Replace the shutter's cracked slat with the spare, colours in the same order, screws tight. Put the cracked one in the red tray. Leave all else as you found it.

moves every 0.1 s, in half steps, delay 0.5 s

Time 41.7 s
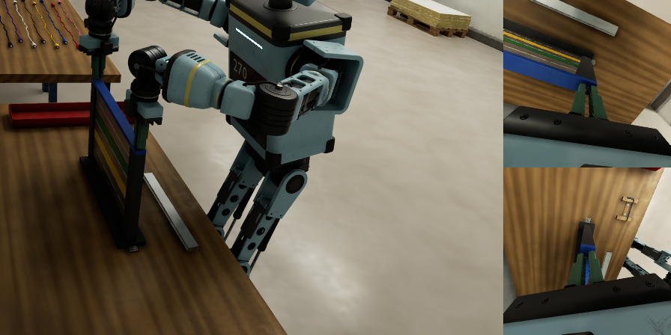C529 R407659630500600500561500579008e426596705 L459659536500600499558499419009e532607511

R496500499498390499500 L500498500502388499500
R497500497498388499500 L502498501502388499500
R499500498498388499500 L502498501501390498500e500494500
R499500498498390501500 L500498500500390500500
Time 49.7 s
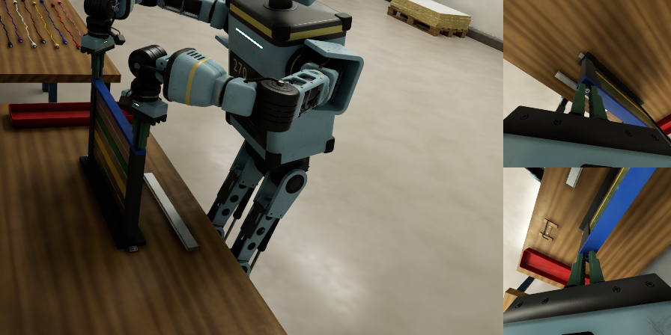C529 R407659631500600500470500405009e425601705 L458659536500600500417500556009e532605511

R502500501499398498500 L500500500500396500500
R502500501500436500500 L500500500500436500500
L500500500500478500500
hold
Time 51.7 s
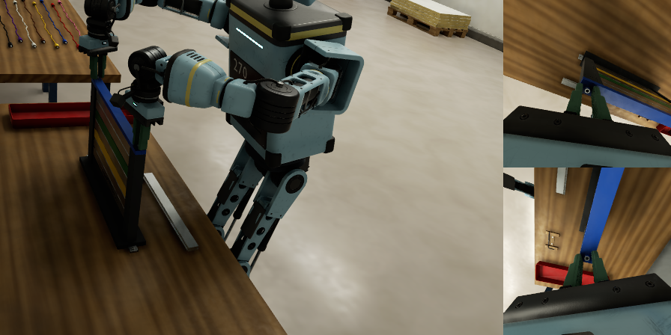C529 R407659631501600500437500423018e425602705 L459660536500600500444500583018e532606511

R500502500500612500500 L500502500499612502500e501500498
R500500500499612502500 L500500500498612501500
R499498502502612501500e501490498 L500500500498610499500
R498498499502610501500 L500498500500610500500
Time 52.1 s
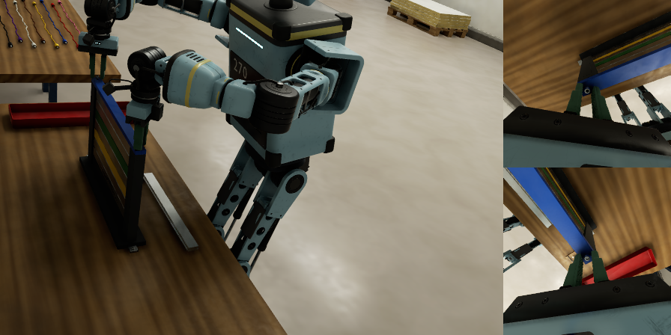C529 R407659631500600500400500496018e425600705 L459660536501600501525499597018e532606511

R498500499500610500500 L500500500500612500500e500498500
R500502500500610500500 L501502498500610500500
R500500500502610501500 L500500500499610502500
R500500500502610501500e501488496 L500500500499610502500e502500501
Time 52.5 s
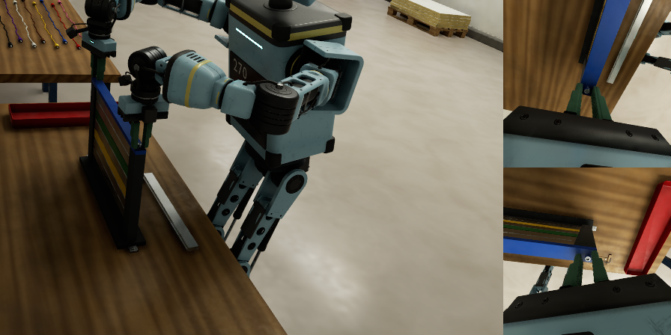C529 R407660630500600499431500572018e425600705 L459660536500600500589500546018e532607511

R500498500500612500500 L500500500498612499500
R500498500500612500500 L499500502498612499500
R500502500502610501500 L499502502500610500500e502500499
R500500500502610501500 L500500500500610500500
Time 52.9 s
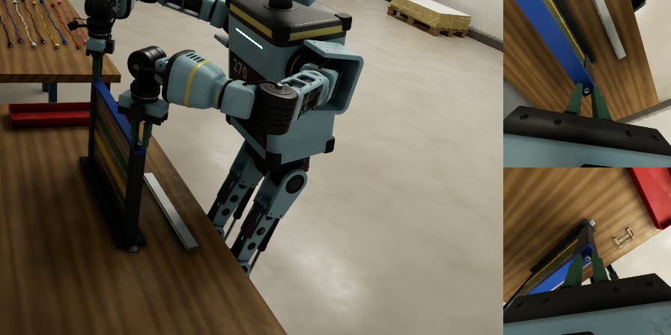C529 R407659630500600500508500600018e426598705 L459660536501600500593500464018e532607511

R500500500500602500500 L501498498500604500500
R500500500500564500500 L500500500500564500500
R500500500500516500489 L500500500500514500489
R500500500500456500500e500496500 L500500500500456500500
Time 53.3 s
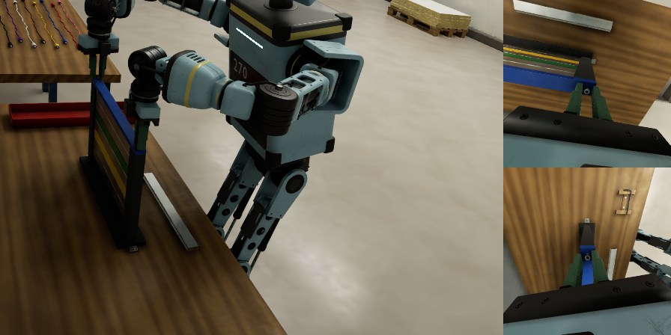C529 R407659631500600500580500560018e426596705 L459660536500600499535499406018e532607511

R500500500500410500500 L500500500500412500500e502494501
R500500500500392500500 L500500500500394500500
R498500499498390499497 L500500500500390500500
R498500499498388499500 L500500500502388501497e500498500
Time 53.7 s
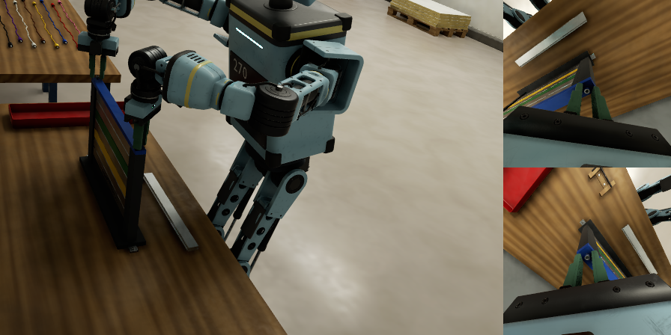C529 R407659631500600500600500505016e426595704 L459660536500600500476500403018e532608511

R498500499500388500500 L500500500502388501500
R498500499500390500500 L501500498501390498500
R498500499498390499500 L501500498501390498500e498496499
R499500498498390499500e499502504 L501500498500388500500
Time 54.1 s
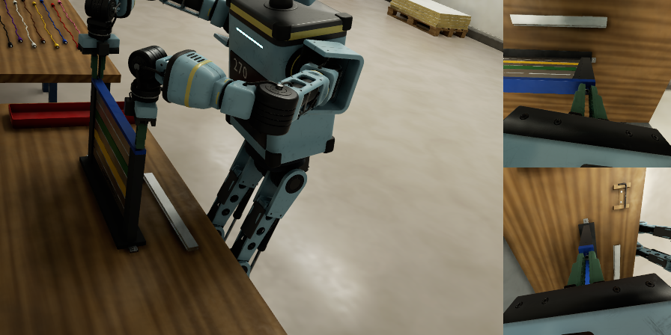C529 R407659631500600500576500565009e426595704 L459660536500600499540499408009e532607511

R499500498498390501500 L501500498500388500500
R499500498498390501500 L501500498501390498500
R499500498498390499500 L501500498501390498500e502496501
R499500498498388499500 L502500499500388500500
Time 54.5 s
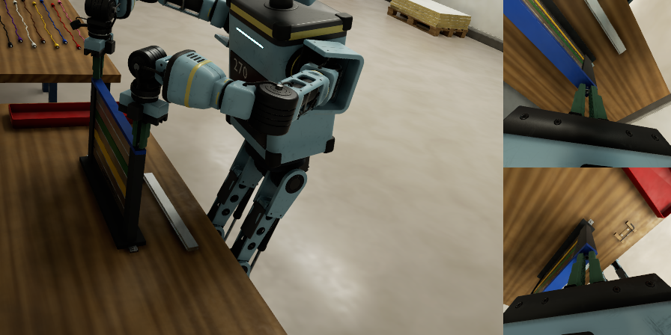C529 R407659631500600501501499600009e426598705 L459660536500600500595500469009e532607511

R499500498498388499500 L502500499500390500500
R499500498498390499500e500502500 L502500499501390498500e500496500
R499500496498390499500 L502500501502388499500
R501500496498390499500 L502500501501390498500
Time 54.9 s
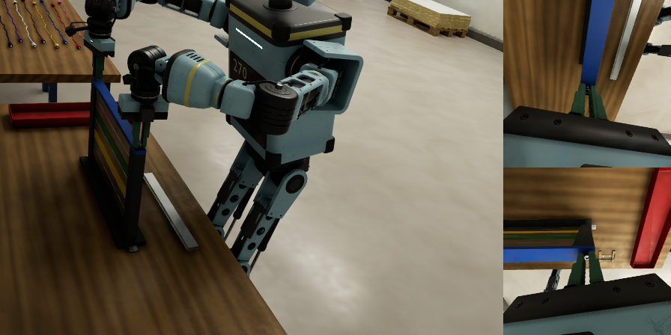C529 R407659631500600500426500568009e425599705 L458660536500600500586500551009e532607511

R501500498498388499500 L502500501501390498500e500496500
R501500498498388499500 L502500501500390500500
R501498498498390499500e500500500 L502498501500390500500
R501498498498390499500 L500498500502390501500
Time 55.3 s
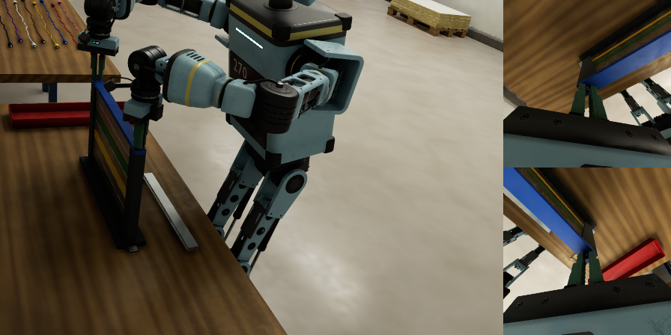C529 R407659631501600500400501500009e425600705 L459659536500600500529500596009e532606511

R502496499498388499500 L500498500502388501500e500492500
R502498499498388499500 L500498500502388499500
R502498499498390499500 L500496500501390498500
R500498500500390500500e500498500 L500498500500390500500
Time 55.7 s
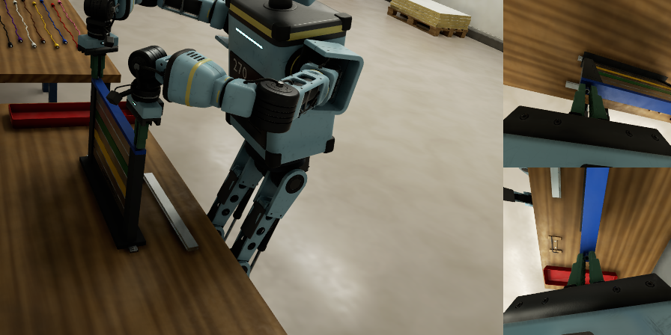C529 R407659631501600501434501425009e425602705 L459659536500600500448500585009e532606511

R500498500500390500500 L500498500500390500500e502492501
R500498500500390500500 L502498501500390500500
R500500500499396498500 L499498502500396500500
R500502500501436498500 L500502500502436501500
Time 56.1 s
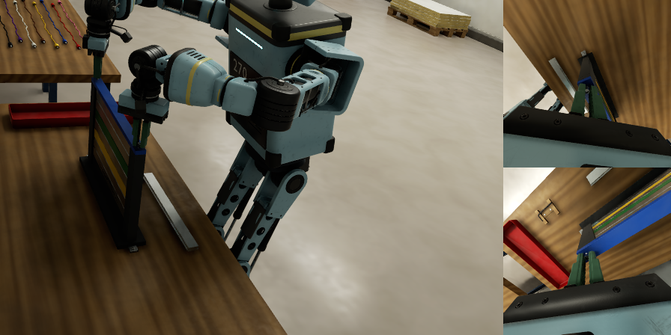C529 R407659630500600500523500403009e425602705 L459659536500600500400500506009e532605511

R500500500500478500500 L498500499500478500500
R500498500
hold
R499500502
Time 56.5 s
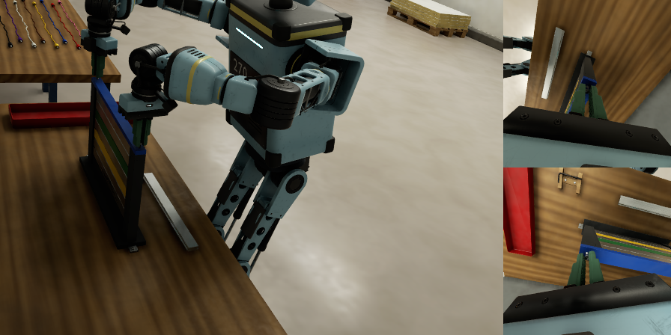C529 R407658630500600500588500452009e425602705 L459658536500600500428499430009e532604511

R496500507 L496500505
R493500510 L495500511
R495500509 L495500511
R499500504500500500510 L498500506502500501509
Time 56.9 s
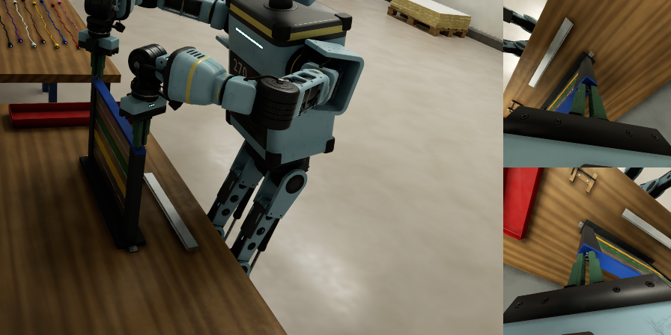C529 R407658630500600500595500469009e425603705 L459658536500600499443500418009e532604511

hold
R500500500
hold
R500498500 L500496500
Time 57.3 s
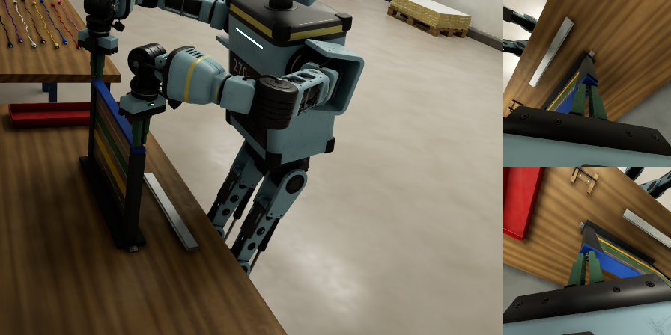C529 R406658632500600500595500469009e425603706 L458658537500600499443499418009e531604511

R501482498500502500500 L500482500498502499500
R502468494500506500527 L503466505498508499540
R508468486500522500500 L516468519500522500540e506480500
R516478473500540500500 L526480534500538500540e514484496
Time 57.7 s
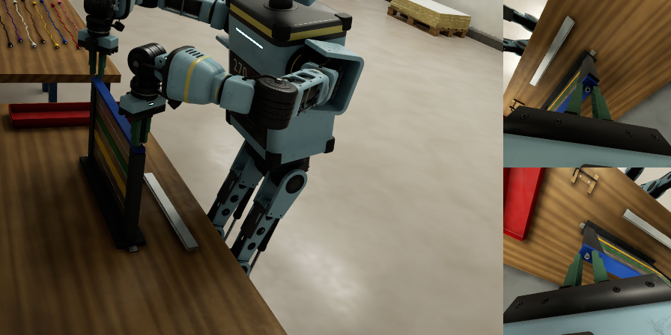C529 R406658632500600500595500469019e425603707 L458658538500600500443500418018e531604511

R524488457502558501500 L540490551500558500534e514494494
R530496444502576501500 L550498566500576500500e514500494
R532498436500588500500 L556502574500588500500e510502494
R535500433500594500500 L558508576500596500500e505504497
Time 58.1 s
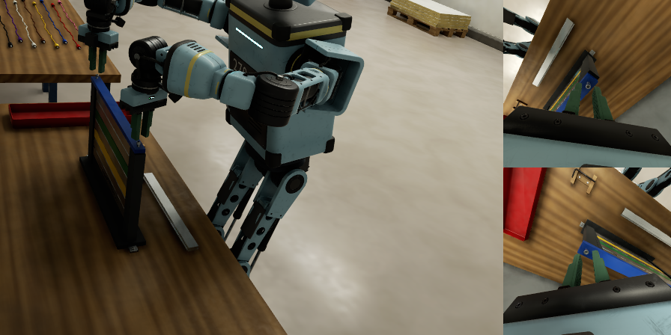C529 R406654632500600500594500467021e425602706 L458655538500600500441500420021e531602512

R537504434502596501500 L550526566500598500500e498514499
R538498432499598502500 L541540555500600500500e496520501
R538502430500598500500 L534558543501602498500e491532502
R536498431500598500500 L526566534501602498500e491536502
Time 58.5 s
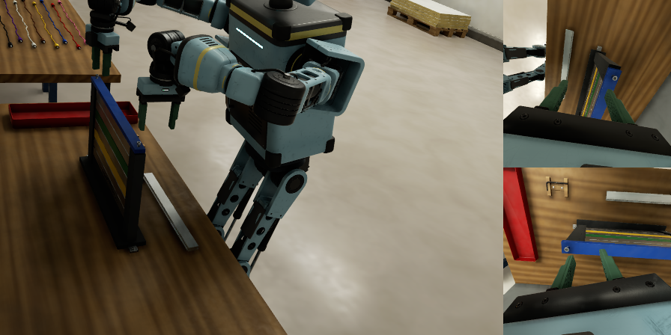C529 R412651621500600501566500424046e425599698 L468652551499600500409499460070e534600510

R535500433500596500500 L520578526500602500500e491540504
R535498435500592500500 L516584523500602500500e491540504
R533500443500582500500 L512590516500602500500e490544506
R526500453500566500500 L509594511500602500500e492544506
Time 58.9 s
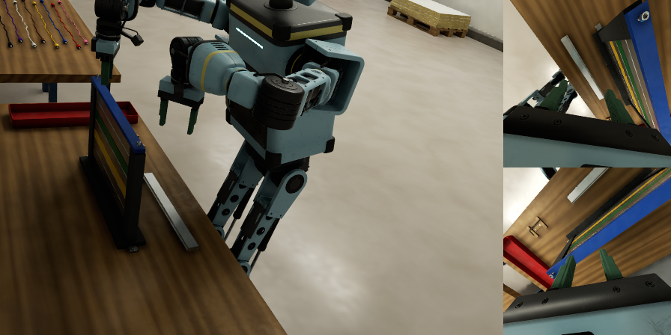C529 R421651606500600500497500400046e426597684 L478659565499600500406499535070e534603510

R517500467500548500500 L506598508500600500500e492542508
R510500480500532500500 L503600505499600502500e490540512
R505500491 L501602502499598502500e488540513
R503500497500504500500 L500600500500594500500e486538515
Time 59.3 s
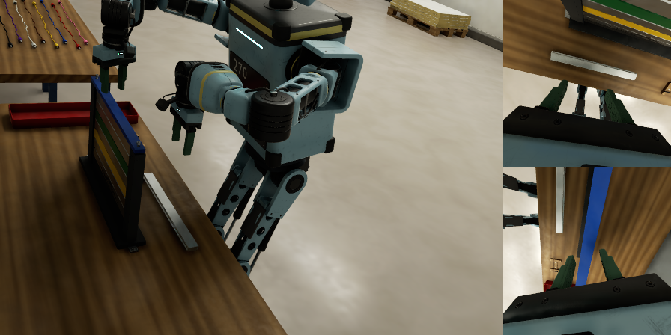C529 R427651593501600500439500421046e430595670 L482674570500600500449500586070e532612511

L500592500500584500500e485534517
L498576499499570502500e487526515
L500554500499552502500
L502536501500534500500
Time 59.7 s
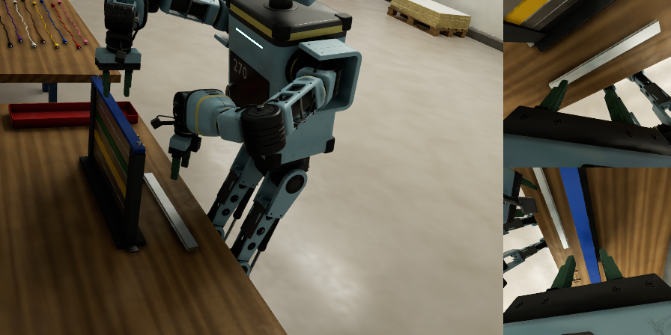C529 R432651585501600500412500452046e433595662 L484698572500600500533499594070e530621513

L498516499500516500500
hold
hold
L502498501500500500500
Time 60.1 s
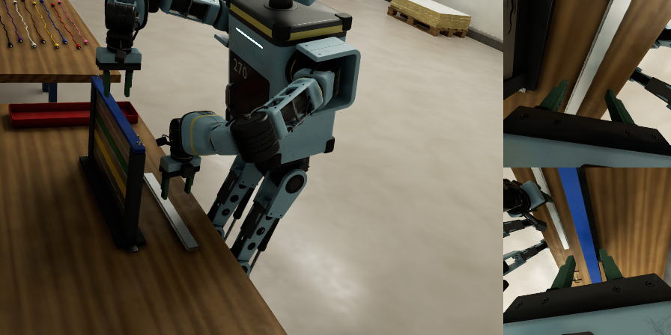C529 R432651585501600500412500452046e434594662 L484717572500600500581500559070e526628516

hold
hold
hold
hold
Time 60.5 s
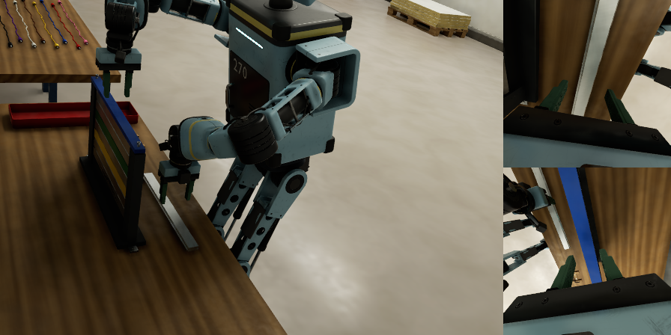C529 R432651585501600500412500452046e434594662 L484721572501600500587499550070e525630517

R498516499 L498516499500500500488
R498532501499498502500 L498534499
R498542501 L500550500500502500500
R498542499 L498556499499502502500
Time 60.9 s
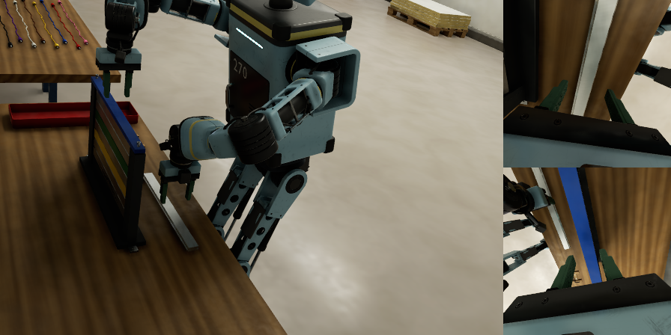C529 R432651585501600500412500452046e434594662 L484720572500600500587499550070e525630517

R500538500 L500548500
R500528500 L501534498
R500514500 L498522499
R500504500502498501500 L499516502
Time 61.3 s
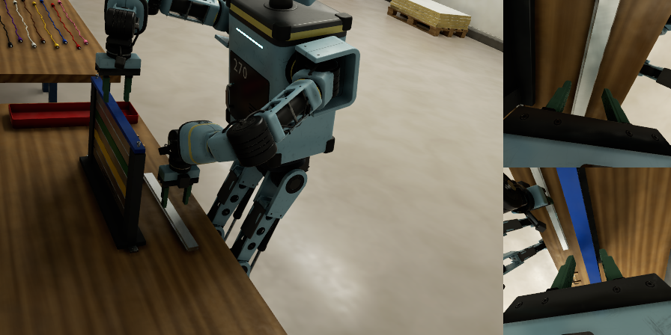C529 R432656585500600500413500451046e433596662 L484725572501600500587499549058e525633518

R500500500 L498508499
R500500500500500500500
hold
R500500500500500500460
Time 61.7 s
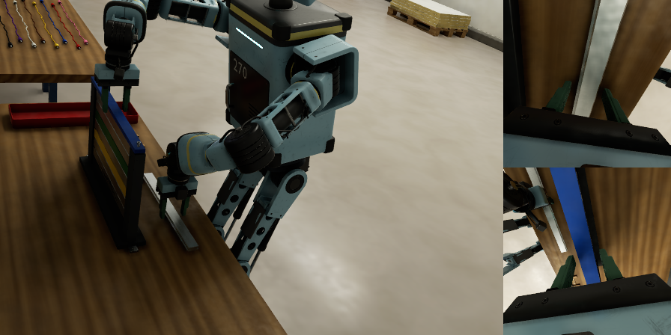C529 R432663585500600500413500451046e433600662 L484735572500600500587500549058e525638520

R500500500500500500460
R500500500500500500460
R500500500500500500470
L500500500500500500460
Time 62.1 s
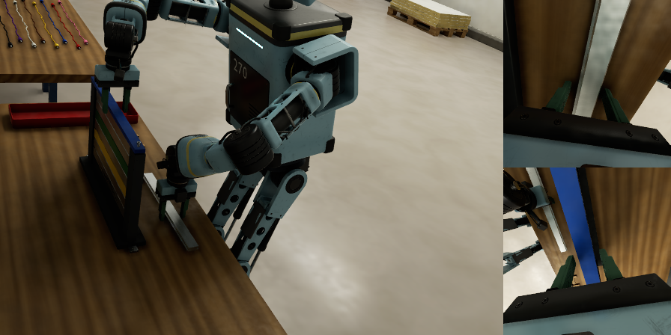C529 R432663585500600500413500451046e433601661 L484737572500600500587500549058e525640521

L500500500500500500460
L500500500500500500460
L500500500500500500462
hold
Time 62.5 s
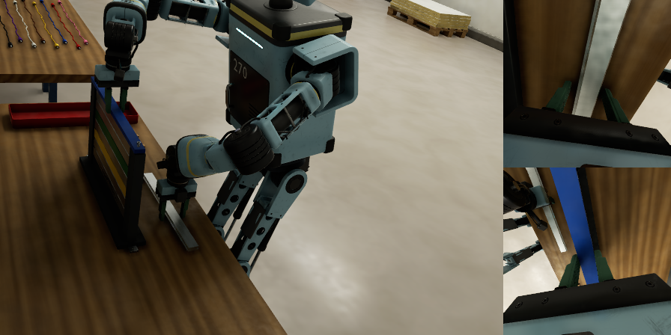C529 R432663585500600500413500451028e433601661 L484736572500600500587500549058e525640521

R500496500
R500492500
R500488500
R500488500
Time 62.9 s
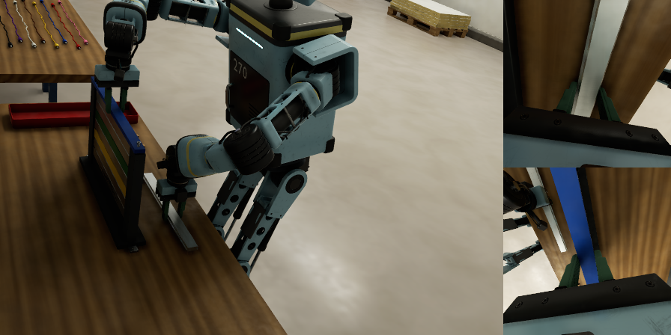C529 R432663585500600500413500451028e433601661 L484736572500600500587500549038e525640521

R500492500 L502492501
R500492500 L502482501e495484496
R500494500 L500476500
L500476500
L500486500
hold
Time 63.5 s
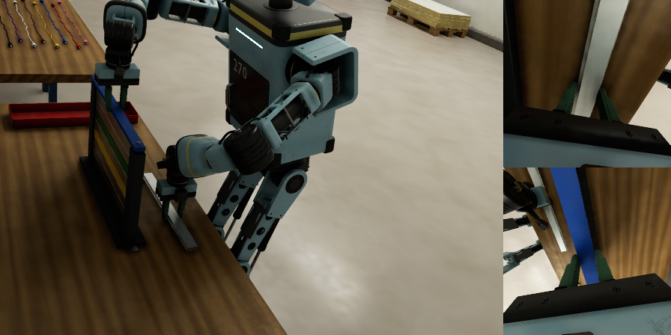C529 R432662585500600500413500451028e433600661 L484736572500600500587500549038e525640521

hold
hold
L506482493
L511460484
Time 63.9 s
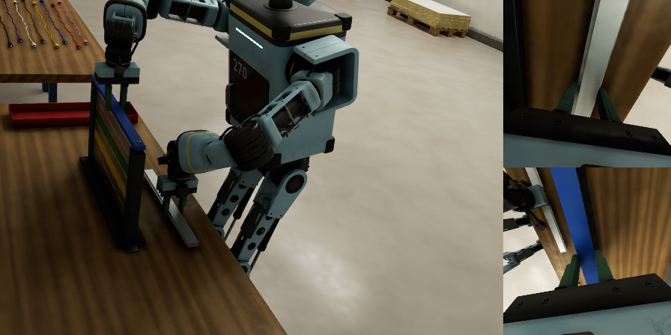C529 R432661585500600500413500451028e433600662 L484732572500600500587500549038e524637520

L517438469
R502494501 L524428457
R504476501 L530428444
R507458504 L537436435
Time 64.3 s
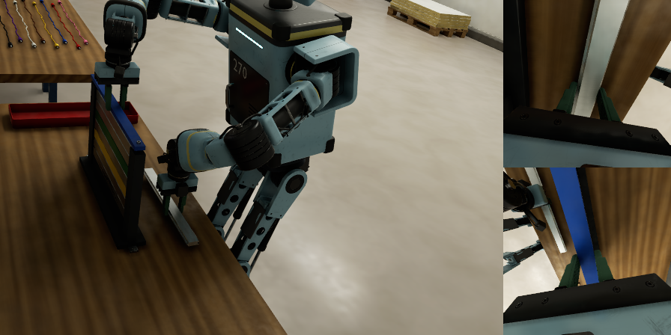C529 R432661585500600500413500451028e433600662 L484731572500600500587500549038e524636520

R525458513 L542450424e579452464
R549470524 L545464419
R571484536e494474529 L546470417
R587492545 L546472415
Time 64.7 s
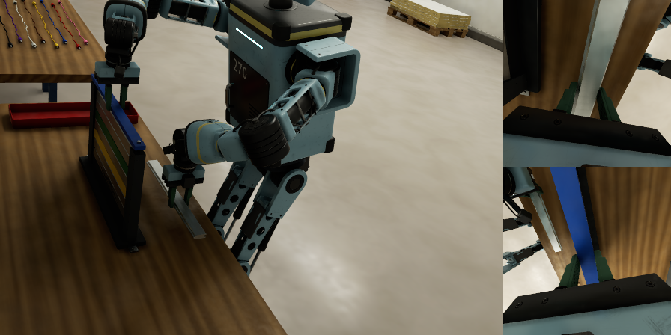C529 R432661585500600500413500451028e433599662 L488717564500600500587500549038e532628513

R596498550 L547472413
R598502550 L549474414
R596512550502500501500 L546472415
R591526546 L545472415
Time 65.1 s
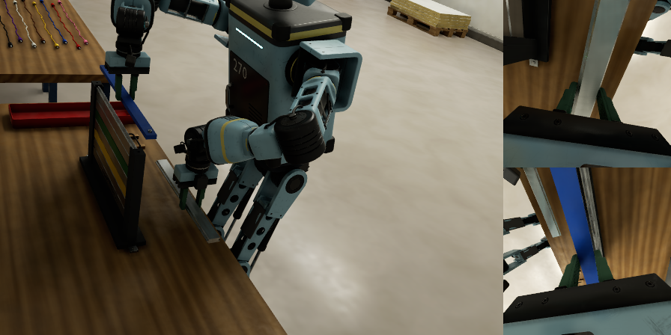C529 R439653589500600500413499451028e432595665 L497707547500600500587500549038e549618505

R582550540 L545472413
R568570533500500500500e501524482 L546474415
R553588525e501536475 L546474415
R538596519e501550473 L546474415
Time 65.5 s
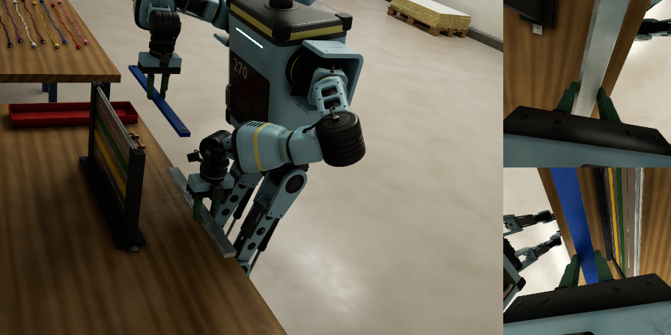C529 R460654600500600500413500451028e431591671 L508701528500600500587500549038e571614503

R523602513e503560476 L546472415
R512604508e504562478 L543472421
R507608504e505566481 L534480437
R502608501e509568484 L524488457
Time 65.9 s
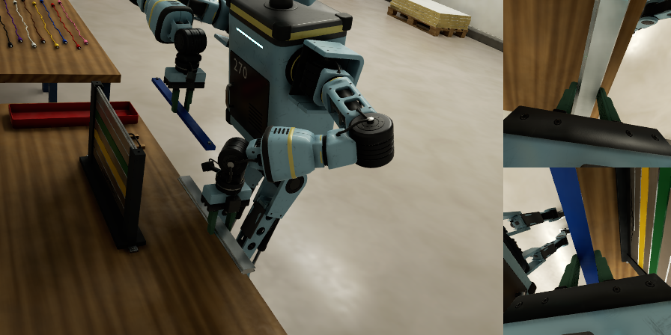C529 R477666609499600500413499452028e431594669 L518695509500600500587500549038e588612505

R498604499499500502500 L511490476
R499606502
R499606502
R500602500
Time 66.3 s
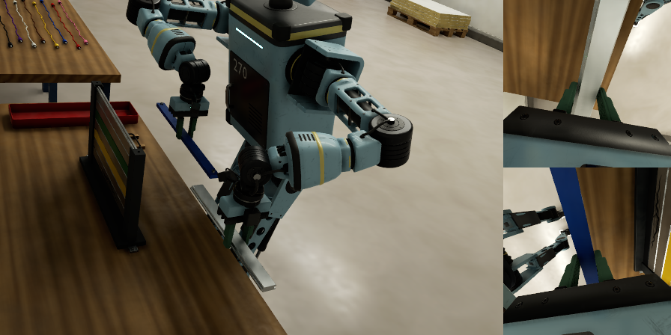C529 R482690611500600500413500451028e431606663 L528690491500600500587500549038e599612509

R500588500
R500570500
R498546501e512526493
R500528500
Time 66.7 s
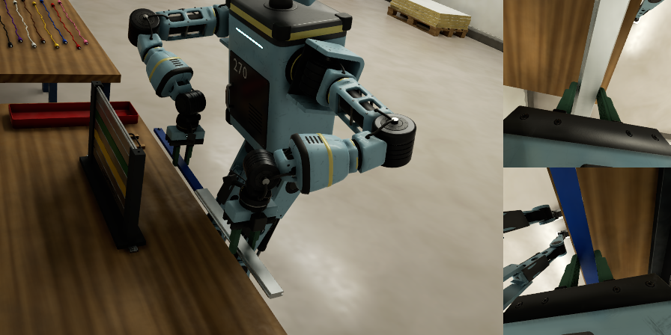C529 R482714611500600500413500451028e434622660 L530688487500600500587500549038e601612509

R500520500
R500516500
R499510502
hold
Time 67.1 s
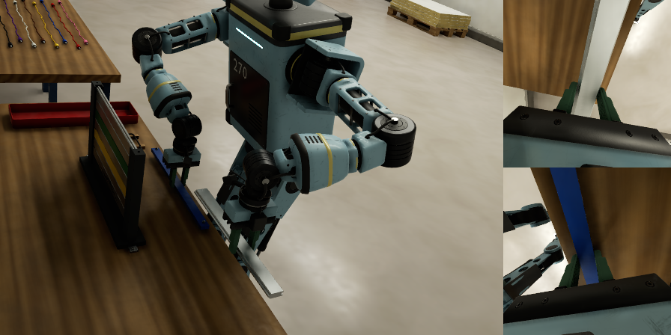C529 R482733611500600500413500451028e438636659 L530688487500600500587500549038e601612509

hold
hold
hold
R499506502500500500512
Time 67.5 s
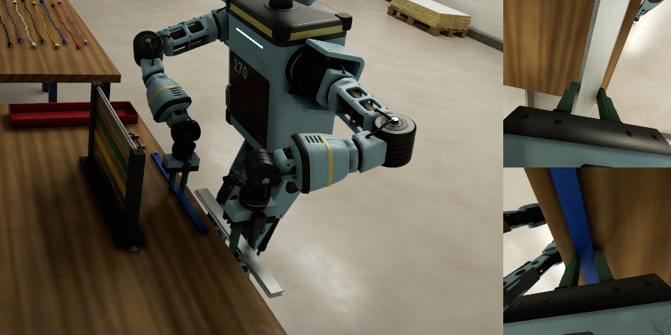C529 R482736611500600500413500451028e439638659 L530688487500600500587500549038e601612509

R499502502
hold
hold
hold
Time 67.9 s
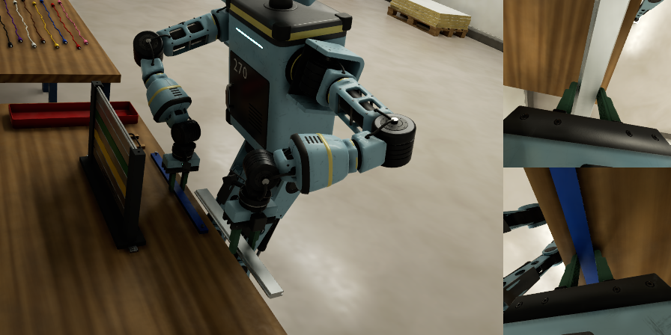C529 R482736611500600500413500451028e439639659 L530688487500600500587500549038e601612509

R500496500
R500478500
R500454500
R500428500
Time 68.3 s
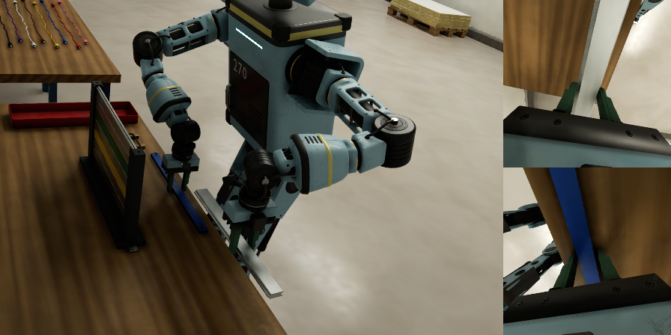C529 R482737611500600500413500451040e439639659 L530688487500600500587500549038e601612509

R498410499
R497400497e481430503
R497396497e484426504
R495398496e487430509
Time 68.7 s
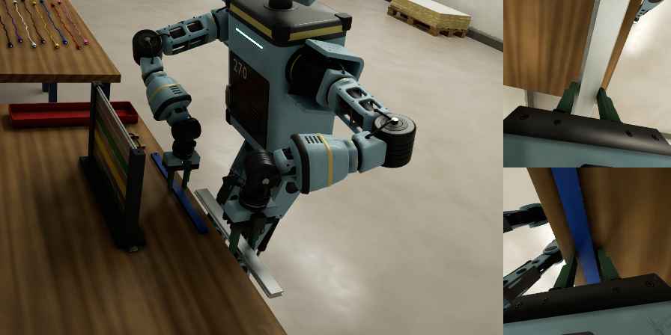C529 R482733611500600500413500451040e439638659 L530688487500600500587500549038e601612509

R493398496e489432511
R489400495
R485398494502500501486
R482400491
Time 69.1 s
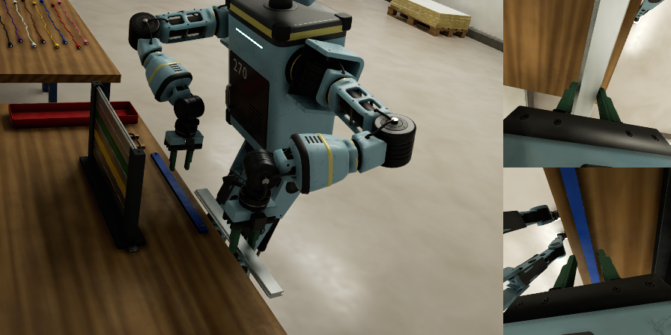C529 R482713611500600499413499451040e434625660 L530688487500600500587500549038e601612509

R477400487501500498500
R469406483
R458410478e501448517
R448420471
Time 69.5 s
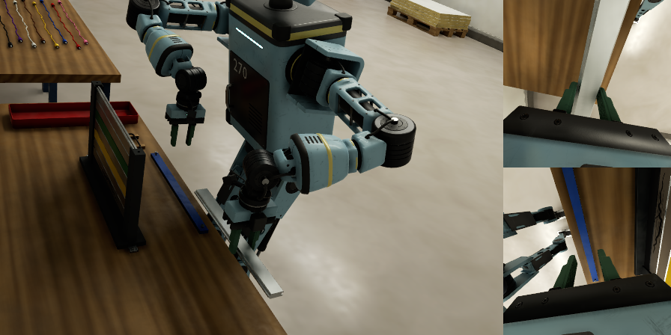C529 R479690610499600500413499451039e432610663 L530688487500600500587500549038e601612509

R435432463
R424456458500498500500
R415480455
R412494452500500500500
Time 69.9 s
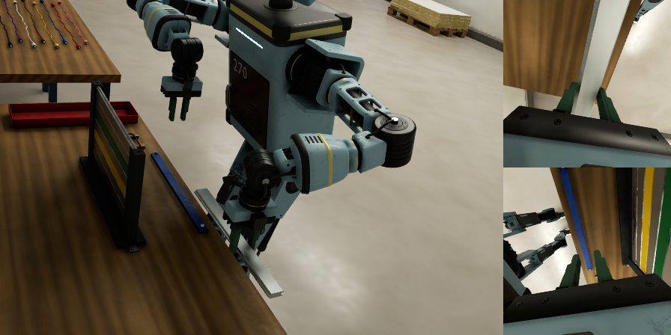C529 R473668606500600500413500451026e431597668 L530688487500600500587500549038e601612509

R412500452 L500500500
R417504454500500500500
R424508458
R445524468
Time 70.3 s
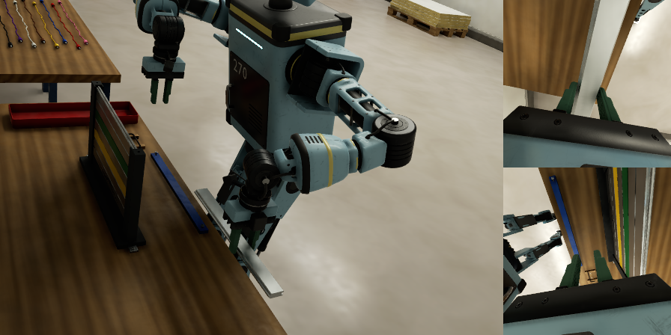C529 R458656598500600500413500451026e431591669 L530688487500600500587500549038e601612509

R466548482
R484574491e501534490
R497588497e500538494
R500578500
